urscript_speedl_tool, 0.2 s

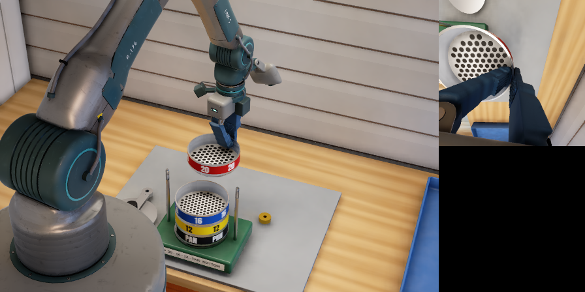R 43 1011 1374, 0 100 1, 58 -1 82, 3. Base. Camera 1203, 1 60 80, 100 -2 0

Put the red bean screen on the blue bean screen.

speedl(in_tool([-0.069, -0.215, -0.050, 0.03, 0.03, -0.27]), a=5)
rq_move(255)
set_base([0.000, 0.000, 0.00])
